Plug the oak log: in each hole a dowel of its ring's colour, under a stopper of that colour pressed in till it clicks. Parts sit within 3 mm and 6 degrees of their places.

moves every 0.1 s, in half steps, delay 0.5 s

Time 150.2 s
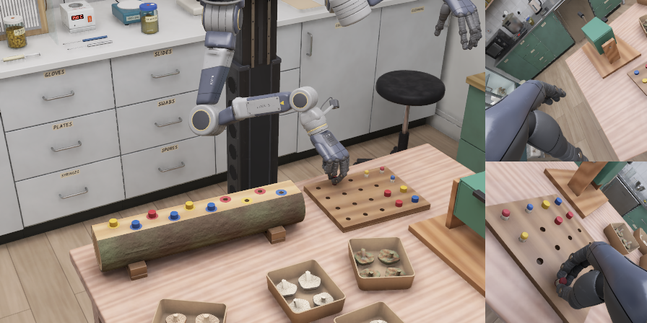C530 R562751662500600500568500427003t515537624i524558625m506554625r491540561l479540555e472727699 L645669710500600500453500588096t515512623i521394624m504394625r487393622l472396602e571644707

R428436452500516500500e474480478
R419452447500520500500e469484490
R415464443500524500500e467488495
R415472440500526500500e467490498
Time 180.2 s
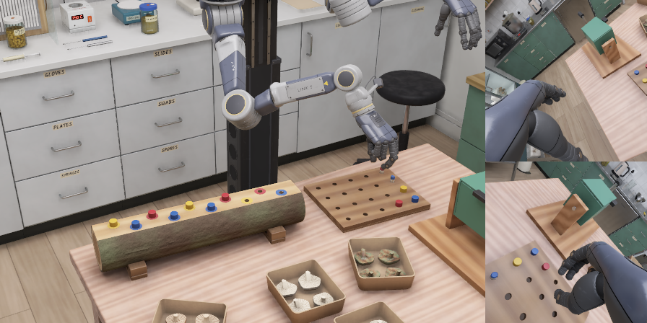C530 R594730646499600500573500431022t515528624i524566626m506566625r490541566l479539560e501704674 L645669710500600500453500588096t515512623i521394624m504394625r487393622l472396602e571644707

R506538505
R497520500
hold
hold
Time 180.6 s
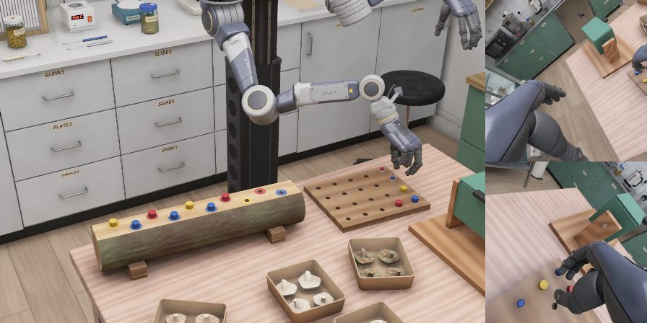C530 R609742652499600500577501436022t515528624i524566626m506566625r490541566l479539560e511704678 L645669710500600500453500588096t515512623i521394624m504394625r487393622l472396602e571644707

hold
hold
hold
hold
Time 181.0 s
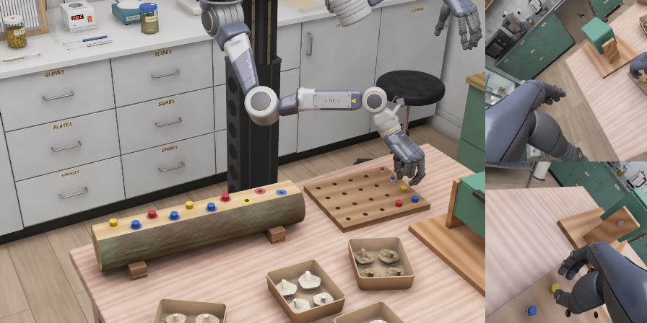C530 R610748653500600500577500437022t515528624i524566626m506566625r490541566l479539560e512705679 L645669710500600500453500588096t515512623i521394624m504394625r487393622l472396602e571644707

R496498502
hold
R497498500
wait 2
R496516502
R496534502t500504500i500495500m500496500
R496536502t500505500i500494500m500495500
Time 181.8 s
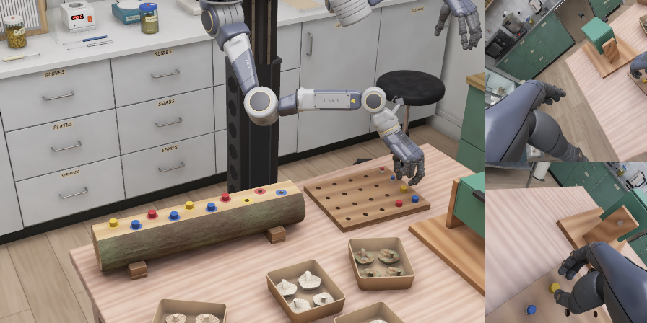C530 R610748652500600500577500437022t515528624i524566626m506566625r490541566l479539560e511705678 L645669710500600500453500588096t515512623i521394624m504394625r487393622l472396602e571644707

R496526502i500494500m500495500
R499512502t500504500i499494500m500495500
Rt500499500i499497500m500495500
Rt500503499i499497499m500499499
Rt501508497i499496498m500499498r500500498l500501498
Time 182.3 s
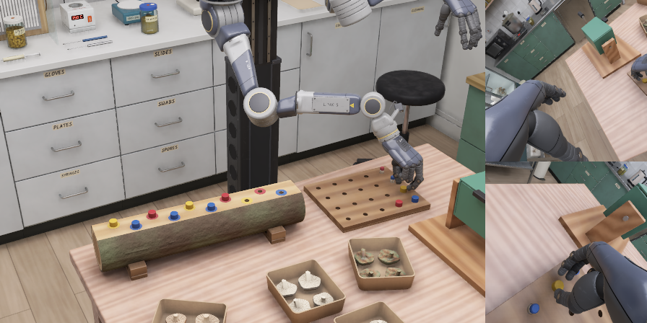C530 R609753652500600500577500437016t515531624i524562626m506563625r490541566l479539560e511707680 L645669710500600500453500588096t515512623i521394624m504394625r487393622l472396602e571644707

Rt501510497r500500497l501500497
R497496503m500497499r500500497l501500497
R497486503t500507498r500500497l501500497
R497468500r500500497
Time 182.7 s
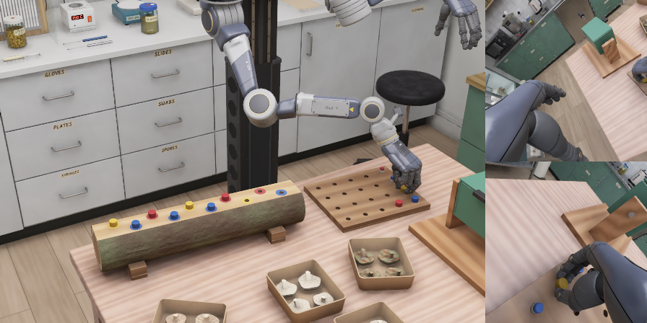C530 R609755652500600500577500437013t515530625i524558626m506559626r490541566l479539560e511708680 L645669710500600500453500588096t515512623i521394624m504394625r487393622l472396602e571644707

R496442499r500500497l500500498
R491420498e501474477
R471412491500504500500r500501498l500501498e489474472
R448414481500506500500
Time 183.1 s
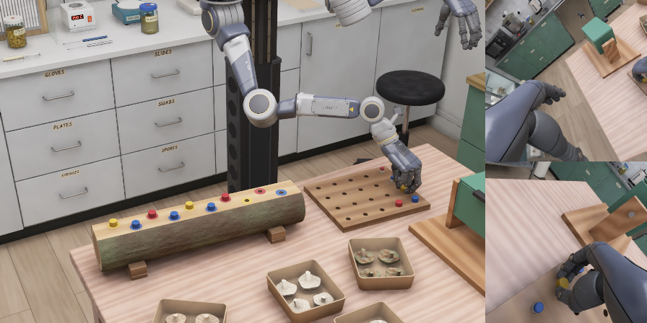C530 R609754653500600500577500437012t515533624i524559626m506560625r490541562l479539556e510707680 L645669710500600500453500588096t515512623i521394624m504394625r487393622l472396602e571644707

R427428472500508500500
R414442465500512500500r499501499l500501499
R406456462502516501500
R403466459500518503500e443504490
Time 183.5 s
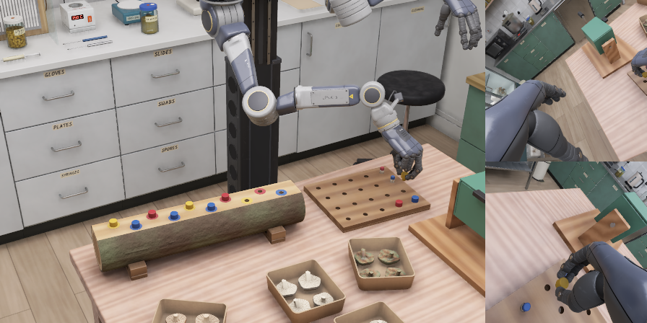C530 R607738651500600500576500435012t515533624i524559626m506560625r490541559l479540554e509703676 L645669710500600500453500588096t515512623i521394624m504394625r487393622l472396602e571644707

R402474461499520502500e440506493
R399478461500522500500
R400482459502524501500
R400486459502524501500
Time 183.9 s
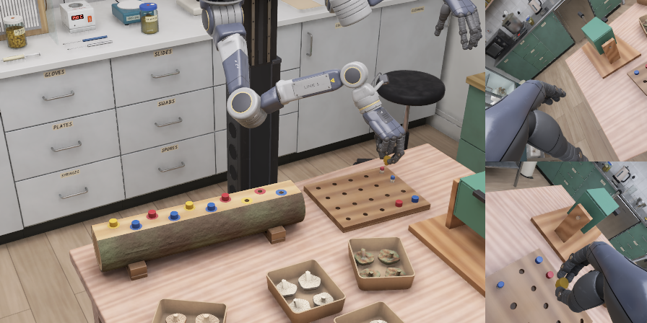C530 R589725644501600500570500429012t515533624i524559626m506560625r490542558l478541552e498704673 L645669710500600500453500588096t515512623i521394624m504394625r487393622l472396602e571644707

R400490459500524500500
R399490458500524500500e448506511
R399494461500524503500e448504511
R399494461499522502500e454506513
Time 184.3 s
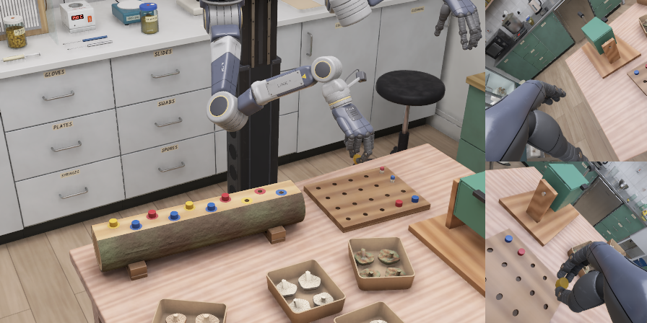C530 R567720634500600500557500418012t515533624i524559626m506560625r489542558l478541552e485707673 L644669710500600500453500588096t515512623i521394624m504394625r487393622l472396602e571644707

R400496459500520500500e457506516
R400498459500520500500e459504517
R400498459499516502500e460502516
R400498459499512502500e461500514
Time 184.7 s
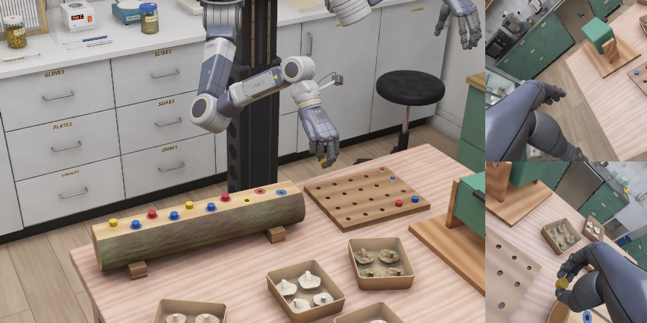C530 R544718625500600500541500409012t515533624i524559626m506560625r489542558l478541552e473709676 L644669710500600500453500588096t515512623i521394624m504394625r487393622l472396602e571644707

R408498463500510500500
R417498468500506500500
R437498475
R461498485499502502500
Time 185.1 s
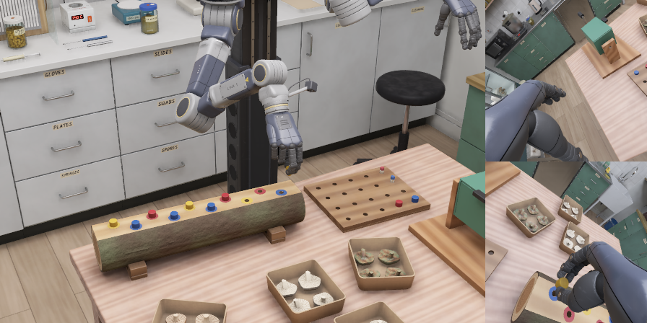C530 R522718615500600500528500404012t515533624i524559626m506560625r489542558l478541552e463711680 L644669710500600500453500588096t515512623i521394624m504394625r487393622l472396602e571644707

R481500494
R496502502
R502502504
hold
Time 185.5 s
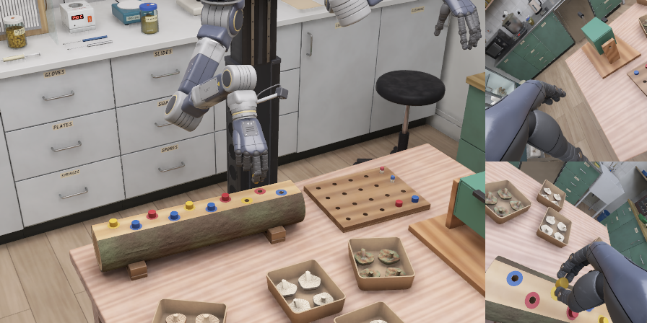C530 R503718608500600500523500403012t515533624i524559626m506560625r489542558l478541552e456711683 L644669710500600500453500588096t515512623i521394624m504394625r487393622l472396602e571644707

hold
hold
hold
hold
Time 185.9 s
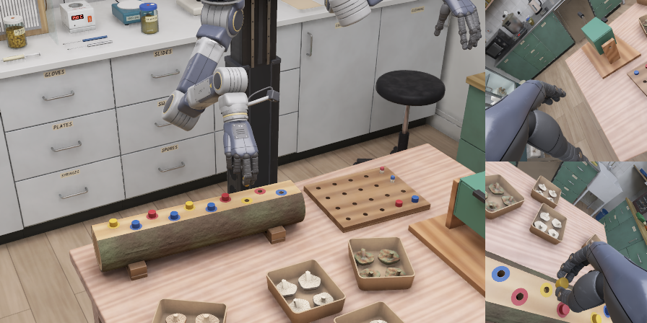C530 R501718607500600500522500403012t515533624i524559626m506560625r489542558l478541552e456711684 L644669710500600500453500588096t515512623i521394624m504394625r487393622l472396602e571644707

hold
R503498505
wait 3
R500518503
R499536502
R497538503
